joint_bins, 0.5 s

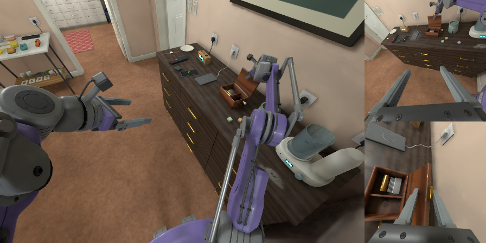R joints 42 49 87 12 44 125, 618 -723 182, 56 -38 -74, 0 -89 46, 36. L joints -10 -27 69 40 52 107, 350 -6 406, 46 -60 -66, -87 -46 -18, 80. Torso joints 313. Camera 28 -28 727, 58 -22 -79, -36 -93 0

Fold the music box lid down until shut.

101 106 136 69 149 190 104 127 128 128 127 128 129 255 128
